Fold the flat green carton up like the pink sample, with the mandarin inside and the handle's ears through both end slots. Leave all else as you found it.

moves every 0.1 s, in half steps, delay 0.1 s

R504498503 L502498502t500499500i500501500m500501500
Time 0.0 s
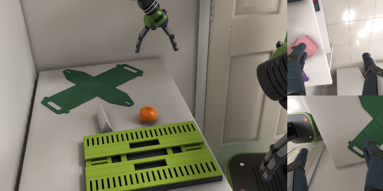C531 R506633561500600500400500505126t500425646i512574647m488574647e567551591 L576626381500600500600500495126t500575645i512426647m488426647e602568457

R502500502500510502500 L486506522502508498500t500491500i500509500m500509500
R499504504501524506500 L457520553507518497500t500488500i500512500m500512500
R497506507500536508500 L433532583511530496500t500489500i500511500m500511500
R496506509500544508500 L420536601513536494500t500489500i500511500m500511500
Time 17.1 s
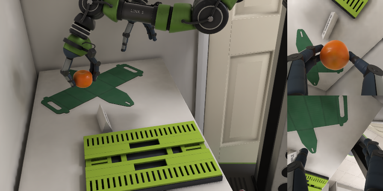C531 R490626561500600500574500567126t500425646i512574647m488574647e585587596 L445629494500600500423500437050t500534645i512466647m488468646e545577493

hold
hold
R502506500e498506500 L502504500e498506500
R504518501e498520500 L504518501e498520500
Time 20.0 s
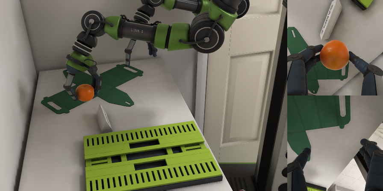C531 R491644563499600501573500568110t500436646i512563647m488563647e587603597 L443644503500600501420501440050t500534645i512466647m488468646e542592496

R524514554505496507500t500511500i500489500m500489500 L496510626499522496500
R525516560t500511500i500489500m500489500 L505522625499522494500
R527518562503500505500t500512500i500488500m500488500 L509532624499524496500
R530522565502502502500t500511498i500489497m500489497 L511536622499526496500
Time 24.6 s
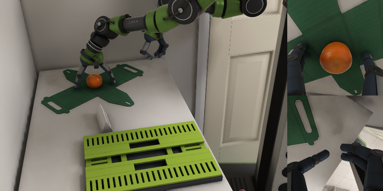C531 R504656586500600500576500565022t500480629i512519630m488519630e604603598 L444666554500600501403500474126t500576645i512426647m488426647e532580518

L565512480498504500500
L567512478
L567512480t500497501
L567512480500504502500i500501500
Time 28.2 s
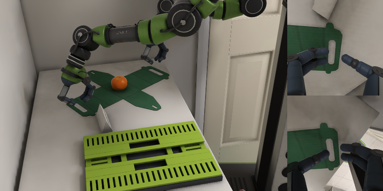C531 R505662587500600500574500568022t500480629i512519630m488519630e604603598 L435662510501600499425500433026t500522630i512479631m488478631e528582502

L502498498500500502500t500498499i500502499m500501499
Lt500497499i500503499m500502499
R502506500 L502506500t500500501i500501500m500501500
R502518502 L500516502502498502500t500501501i500500501
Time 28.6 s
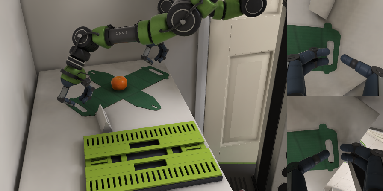C531 R505662587500600500574500568022t500480629i512519630m488519630e604603598 L434662510500600500426500433022t500520629i512481630m488480630e528582502

R501528504 L500526502i500499501
R501532504 L500530502
R502528502 L502528500
R504520501 L502520500
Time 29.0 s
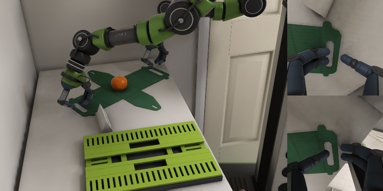C531 R505666588500600500574500568022t500480629i512519630m488519630e604603598 L434666510499600500426500432022t500520630i512481631m488481630e527581502

R502512500 L502514500
R502510498 L502510498
R502508498 L502508498
R502508498 L502508498
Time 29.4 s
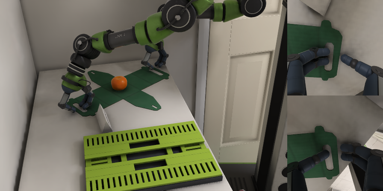C531 R505669588500600500574500568022t500480629i512519630m488519630e604603598 L434669510499600500426500432022t500520630i512481631m488481630e525579503

R502508500 L502508498
R502508500 L504508501
R502508500
Rt500500501
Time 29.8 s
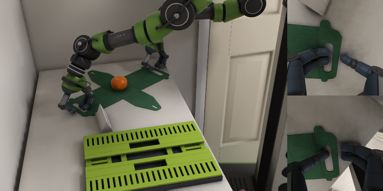C531 R505670588500600500574500568022t500480629i512519630m488519630e604603598 L433670510499600500426499432021t500519629i512481630m488481630e523578503

hold
R502506500 Lt500501502
Rt500499502 Lm500500501
Lt500502502
Rt500502502i500496500m500496500 Lt500497501i500504500m500504500
Rt500503501i500495500m500495500 Lt500496501i500505500m500505500
Rt500504501 L506506501m500505500
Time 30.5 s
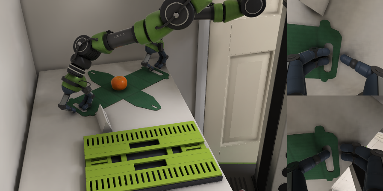C531 R505670587499600500573501568020t500481628i512518630m488518630e603603598 L433670510499600500426499432020t500519629i512482630m488481631e523577503

Rt500504501i500495500m500495500 Lt500496501i500505500m500505500
Rt500504501i500495500m500495500 Lt500496501i500505500m500505500
Rt500503501i500500501m500495500 Lt500496501i500505500m500505500
Rt500504501i500502500m500495500 Lt500496501i500505500m500505500
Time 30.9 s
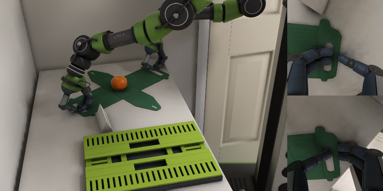C531 R504670587499600500574501568009t500486628i512512630m488512630e603603598 L433670510499600500426499432009t500514629i512488630m488488631e523578503

Rm500501500 Lt500496501i500505500m500505500
Rt500504501m500501500 Lt500500501i500501499m500501499
Rt500504501 Lt500496497i500503497m500503497
Rt500504501 L506508499t500493495i500506496m500506496
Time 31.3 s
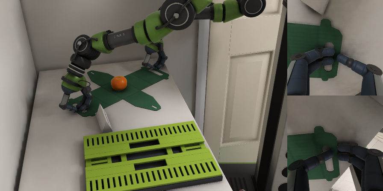C531 R504670587499600500574501568007t500489629i512514631m488512631e603603598 L433669510499600500426499432005t500512630i512490632m488490632e523578503

Rt500502499i500497499m500496498 L506506499t500491494i500507495m500507495
Rt500504496i500495497m500493496 Li500507496
Rt500507494i500493496m500490495
Ri500494497m500491496
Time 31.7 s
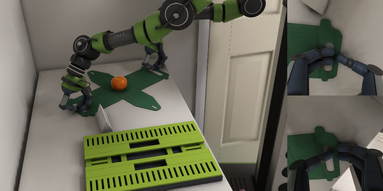C531 R504670587500600500573501568006t500489628i512512629m488512630e603603598 L433670510499600500426499432005t500512628i512490630m488490630e523578503

Ri500495498m500492496
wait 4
R506494501505500495500 L508496500495500503500
R506482499510502488500 L508484500491500506500
R503468496518502479500 L510470500481500517500
R499456496526500472500 L510456502475500524500
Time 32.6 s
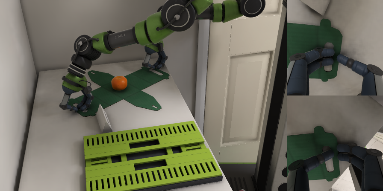C531 R505669588502600502574497568006t500489628i512512630m488512631e603603598 L434670510498600498426497432005t500512628i512490630m488490630e525579503

R495454493531500467500 L511456504470500531500
R493456493531500465500 L511458506469500535500
R490462490531502465500 L513462509469500537500
R488464488531502465500 L514466511469500537500
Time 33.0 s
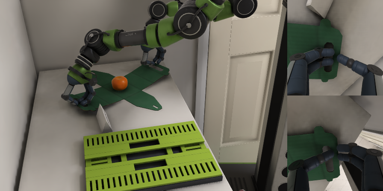C531 R505663587518597517571475566006t500489628i512512630m488512631e593604598 L435663510483597483428476434005t500512629i512490630m488490630e535587505

R487468485533500466500 L516468513467500534500
R485468483533500466500 L517470516467500534500
R479466480533500466500 L523468521467500534500
R476464477528500469500 L526470521472502531500
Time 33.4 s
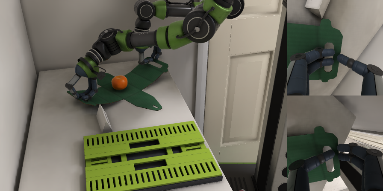C531 R503657586538585535563448558006t500490628i512513630m488513631e575602594 L436657512463586464437448442005t500513629i512491630m488491630e544591508

Rt500506496i500493496m500490494 Lm500506497
R492490490505500495500 L511494508495502505500i500506497
R506510503490500510500 L497512495510500490500i500507496
R516526511477500524500 L488526488521500476500
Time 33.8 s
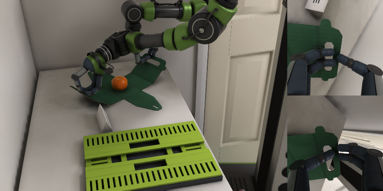C531 R501653584547577543556436552006t500490628i512513630m488513631e568600591 L438653514453577457443437448002t500512629i512490631m488496627e547592509

R521534516472500531500 L485534485528500469500i500509495m500501500
R521536516469500535500 L485536485531500465500
R517536516467500536500 L487534485533500464500t500491495
R516534513469500535500 L488532488531500465500
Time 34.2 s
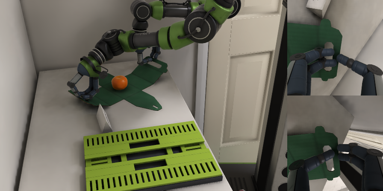C531 R503658586533589531566455560006t500490628i512513630m488513631e583603596 L436659512468590469434456439002t500512629i512490631m488497627e540589507

R511524508477502526500 L494522491523502476500
hold
R504504501 L500502498
hold
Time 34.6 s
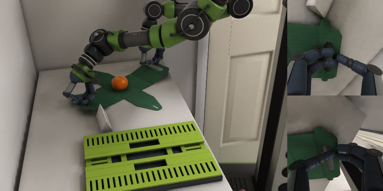C531 R504662587521596519571471565006t500490628i512513630m488512631e591604598 L435663511480596481429472435001t500512629i512489631m488497627e536587505

hold
L502498498500500500500
hold
R502500500
hold
R504500501
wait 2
Rt500504498i500497498m500495497 Lt500496498i500506498
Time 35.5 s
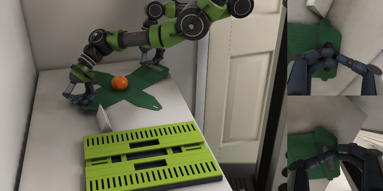C531 R504663587521596519571472565006t500490628i512512630m488512631e591604598 L435663510480596481429473435001t500511629i512489631m488497627e536587505

Rt500501500i500501500m500500501 Lt500501500i500501500
Rt500498500i500502500m500502500 Lt500502500i500499500m500498500
Rt500497500i500503500m500503500 Lt500503500i500497500m500497500
Rt500495500i500505500m500505499 Lt500504500i500495500m500495500
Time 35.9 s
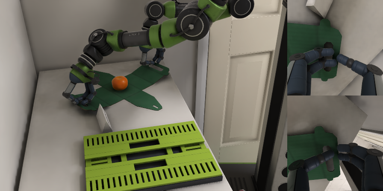C531 R504663587521596519571472565007t500489628i512513630m488513631e591604598 L435663510480596481429473435003t500512629i512489631m488497627e536587505

Rt500491501i500507501m500508500 Lt500510500i500490500m500486502
Rt500492501 Lt500508501m500486503
Rt500494501m500504500 Lm500488503
Li500498499
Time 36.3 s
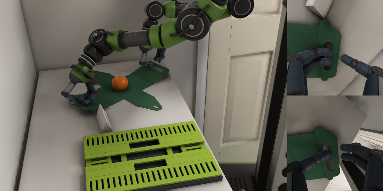C531 R504663587521596519571472564023t500480629i512520631m488520631e591604598 L435663510480596481429473435022t500521629i512480631m488484629e536587505

Rt500498500
R500494498 L502494500m500498501
R498486498 L504486503
R508476502495500507500 L502476500505500493500
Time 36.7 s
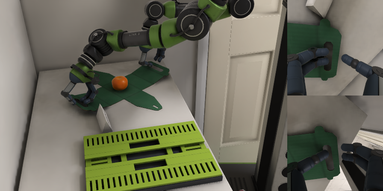C531 R504662587521596519571472564026t500478629i512520631m488521631e591604598 L435663510480596481429473435025t500522630i512479630m488480630e536587505

R525468509484500517500 L494466499516500483500
R543462518474500528500 L487458495526500472500
R555458523469500535500 L483454495531500467500
R547462521474500532500 L485460493528500471500
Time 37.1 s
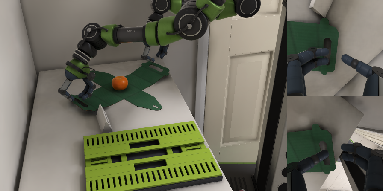C531 R508658588512599510573485566026t500478629i512520631m488521631e598603599 L434658511490599489427485433026t500522630i512479630m488479631e534586504

R530474512
L496486497510500490500
R504496501
hold
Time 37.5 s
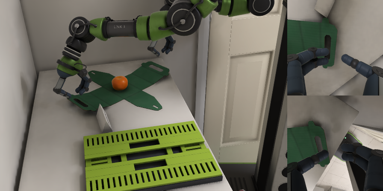C531 R512654590500600501574499567026t500478629i512520631m488521631e611601597 L432654510500600500426500432026t500522630i512479630m488479631e528582502

hold
Ri500501500m500501500
Rt500489507i500511506m500510506
Rt500464513i500537513m500537513
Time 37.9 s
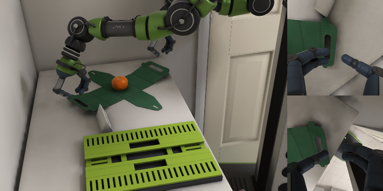C531 R512654590500600501574499567027t500477629i512521631m488521631e612601597 L432654510501600500427501432026t500522630i512479630m488479631e527582502

Rt500437506i500565506m500564506
Rt500432491i500568492m500568492
Ri500545486m500545486
Ri500523488m500523488
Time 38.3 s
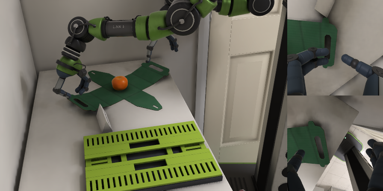C531 R512654590500600501574499567126t500411636i512588638m488588638e612601597 L432654510501600500427501432026t500522630i512479630m488479631e527582502

Rt500492494i500509494m500509494
hold
Li500500501
Lt500507506i500494506m500494506
Lt500523515i500478515m500477515
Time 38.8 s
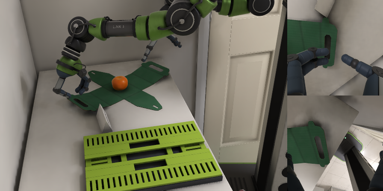C531 R512654590500600501574499567126t500397627i512602629m488602629e612601597 L432654510501600500427501432026t500522630i512479631m488479631e527582502

Lt500541516i500460516m500459516
Lt500542510i500455509m500455509
hold
Lt500515498i500484498m500484498
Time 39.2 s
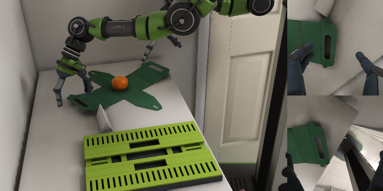C531 R512654590500600501574499567126t500397627i512602629m488602629e612601597 L432654510501600500427501432112t500565647i512436648m488436648e527582502

Lt500507498
Lt500504499
R506500501 L502498500502500500500t500497500i500505500m500504500
R520502504500506500500 L502496500513496498500t500487500i500513500m500512500
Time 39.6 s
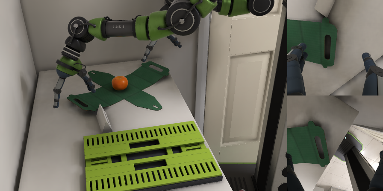C531 R512654590500600501574499567126t500397627i512602629m488602629e612601597 L432654510501600500427501432126t500575645i512427646m488427647e527582502

R535506507500514500500 L504494503525490497500t500488500m500512500
R549508511500520500500 L504490503534486494500t500489500i500511500m500511500
R555510513500522500500 L506488503538484493500t500489500i500512500m500511500
R557512513500522498500 L504488503540484493500t500489500i500511500m500511500
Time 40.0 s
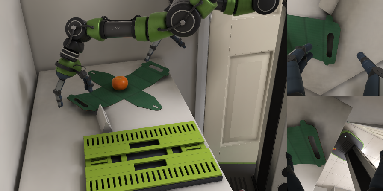C531 R517655592501600501579499562126t500397627i512602629m488602629e616600597 L432653511503599513430511429102t500561646i512441647m488441647e527582500

R557512513500522498500 L503490505540482491500t500498500i500502500m500502500
R556512515500522498500 L503490505540482491500t500492500i500506500m500506500
R556512515500522498500 L503490505540482491500t500499500i500501500m500501500
R556512515500522498500 L506490503542484494500t500493500i500506500m500506500
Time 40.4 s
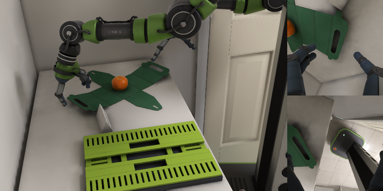C531 R526657594502600500586498552126t500397627i512602629m488602629e625597595 L433652512505594535438530427085t500552646i512450647m488449647e526582496

R557512513502522498500 L506490503542484494500t500499500i500501500m500502500
R557512513502522498500 L506490503542484494500t500495500i500504500m500504500
R553514512502520498500 L503496505540484491500t500501500i500499500m500500499
R535532507500516500500 L506518503534490490500m500499500
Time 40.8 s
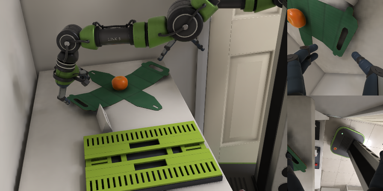C531 R535659596503600501591497541126t500397627i512602629m488602629e634593593 L433650514504583555446549431078t500548646i512453647m488452647e526582491

R516552499 L507540503528498491500
R498556491500504500500 L511548504520502492500m500499500
R485546485 L516540511515504495500
R476528477 L527524519
